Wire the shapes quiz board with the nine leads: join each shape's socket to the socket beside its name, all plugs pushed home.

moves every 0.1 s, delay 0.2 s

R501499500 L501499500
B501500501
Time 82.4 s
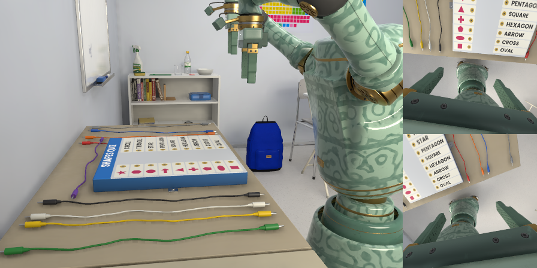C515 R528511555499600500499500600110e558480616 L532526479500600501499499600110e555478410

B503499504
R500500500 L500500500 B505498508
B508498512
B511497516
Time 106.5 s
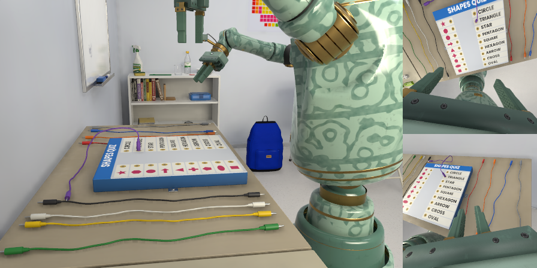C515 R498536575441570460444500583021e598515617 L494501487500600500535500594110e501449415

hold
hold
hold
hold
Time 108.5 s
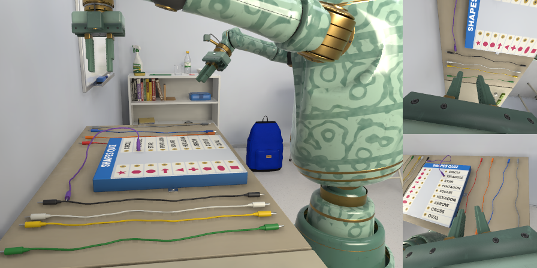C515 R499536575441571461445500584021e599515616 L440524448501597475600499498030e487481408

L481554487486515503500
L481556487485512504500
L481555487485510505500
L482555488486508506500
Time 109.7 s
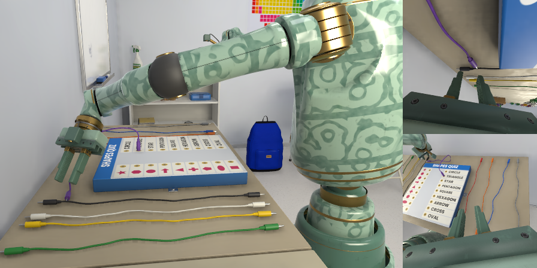C515 R499536575441570461445500584021e599515616 L422581434478575437594500466030e486518424

hold
hold
L500509499500498500505
L499519499499497500500
L500520500499498500500
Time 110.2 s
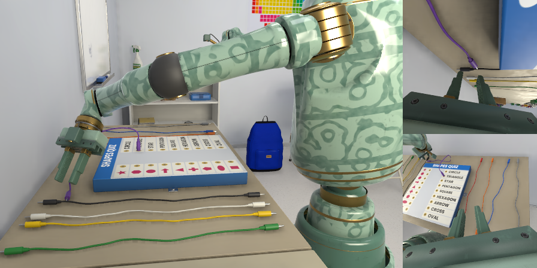C515 R499536575441570461445500584021e599515616 L421581435478575437594500467031e487519425

L500515500
L501508500
hold
hold
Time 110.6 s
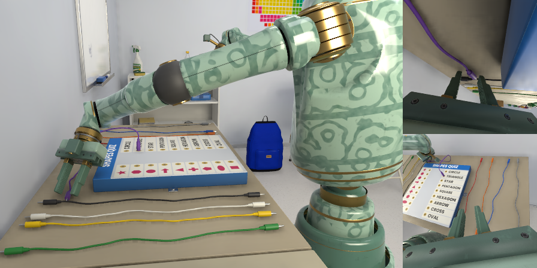C515 R499536575441570461445500584021e599515616 L421589434480574436595499469035e488523430

L500501500501500500465
hold
hold
hold
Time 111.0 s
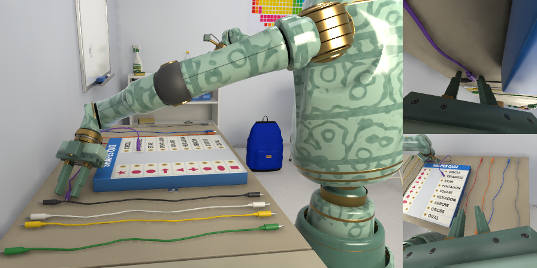C515 R499536575441570461445500584021e599515616 L421589434479574436595500469035e488523430

hold
hold
L501498499
L502486499502498499500
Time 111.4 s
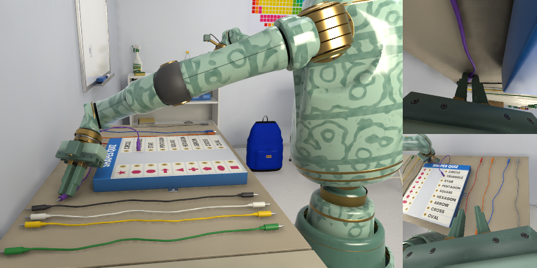C515 R499536575441570461445500584021e599515616 L421589435479574436595500469011e488523430

L503471500505495498500
L508461503512490497500
L513458505518486496500
L516459506520484496500
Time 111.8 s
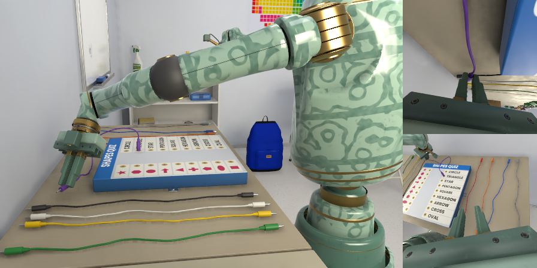C515 R499536575441570461445500584021e599515616 L423579435486581443597501477011e486517423

L517462507521484497500
L518464507522484498500
L519463507523484499500
L521464508523485500500
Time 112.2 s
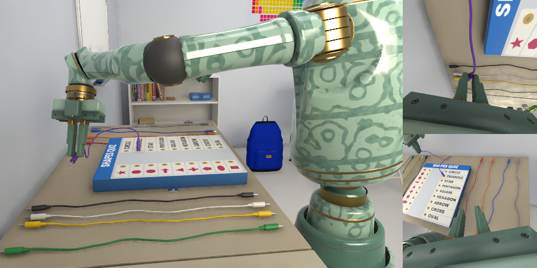C515 R499536575441570461445500584021e599515616 L430562438499595469600501501011e487508409

L522464509523486501500
L523465510523486503500
L527465512524487504500
L533468514524488505500
